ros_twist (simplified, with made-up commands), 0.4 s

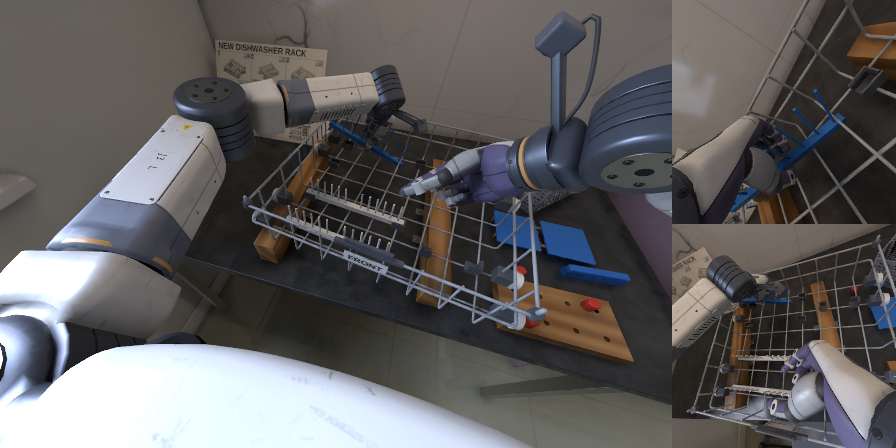R 415 -19 259, -14 81 -57, 84 -20 -50, 27, tips 16 18 125, 15 76 126, 7 43 74, -10 40 66, -21 39 60. L 742 91 114, 7 32 -94, -97 24 1, 26, tips 15 -26 124, 21 -67 125, 4 -67 126, -12 -68 122, -27 -70 110. Base. Camera 122 21 509, 59 17 -79, 28 -96 0

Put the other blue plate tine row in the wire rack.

right_twist: {linear: {x: 0.000, y: 0.000, z: 0.000}, angular: {x: 0.00, y: 0.00, z: 0.00}}
right_gripper: {position: 0.027}
right_thumb: {thumb_x: 0.000, thumb_y: 0.000, thumb_z: 0.000}
right_index: {index_x: 0.000, index_y: 0.000, index_z: 0.000}
right_middle: {middle_x: 0.000, middle_y: 0.000, middle_z: 0.000}
right_ring: {ring_x: 0.000, ring_y: 0.000, ring_z: 0.000}
right_little: {little_x: 0.000, little_y: 0.000, little_z: 0.000}
left_twist: {linear: {x: 0.001, y: 0.005, z: -0.014}, angular: {x: 0.01, y: 0.00, z: 0.00}}
left_gripper: {position: 0.026}
left_thumb: {thumb_x: 0.000, thumb_y: 0.000, thumb_z: 0.000}
left_index: {index_x: 0.000, index_y: 0.000, index_z: 0.000}
left_middle: {middle_x: 0.000, middle_y: 0.000, middle_z: 0.000}
left_ring: {ring_x: 0.000, ring_y: 0.000, ring_z: 0.000}
left_little: {little_x: 0.000, little_y: 0.000, little_z: 0.000}
cmd_vel: {linear: {x: 0.000, y: 0.000}, angular: {z: 0.000}}
